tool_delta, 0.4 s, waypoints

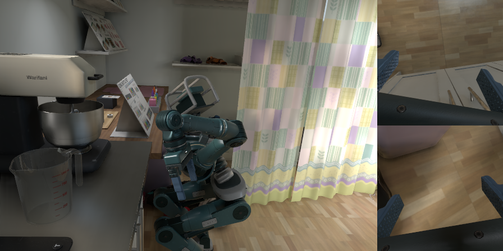R 115 928 2136, -42 75 51, 19 -48 86, 110. L 17 419 735, 30 95 -9, -29 0 -96, 110. Base. Camera 1321, 1 30 96, 100 -5 0

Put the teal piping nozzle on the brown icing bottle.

R507490504497501500457 L500500501 B500500500
